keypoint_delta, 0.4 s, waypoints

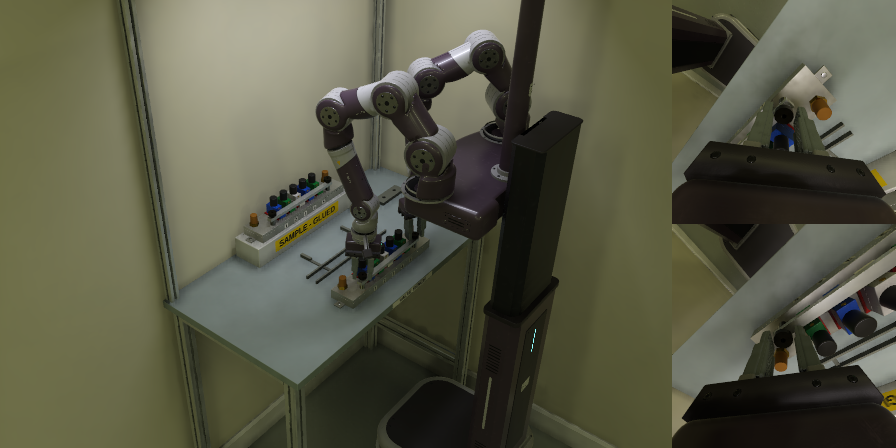R 231 1303 1879, 0 100 0, -92 0 -40, 31. L 70 1303 1682, -1 100 0, -99 -1 11, 31. Base. Camera 1382, 0 56 83, 100 0 0

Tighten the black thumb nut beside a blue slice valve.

R500500501469501526530500470 L499500499514500463488499542 B500500500
